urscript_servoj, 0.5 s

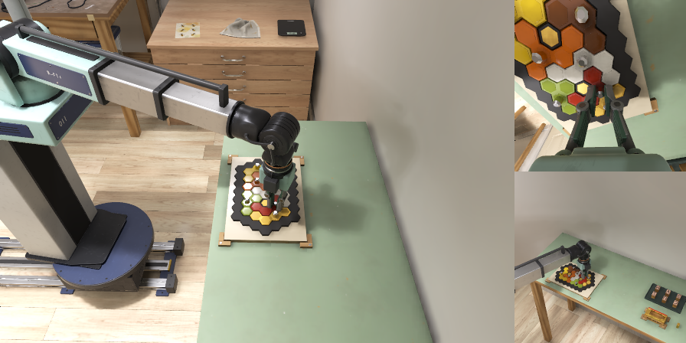R joints 15 88 148 148 0 -88 89, 778 -199 897, 0 0 -100, 97 -24 0, 13. Torso joints 660. Base. Camera 826 -778 1606, -11 69 -72, 99 16 0
servoj([0.2678, 1.5364, 0.148, 0.148, 0.0038, -1.5367, 1.5499])
rq_move(221)
set_torso([0.660])
set_base([0.000, 0.000, 0.0000])

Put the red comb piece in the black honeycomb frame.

servoj([0.2679, 1.5352, 0.148, 0.148, 0.0041, -1.5354, 1.5498])
rq_move(163)
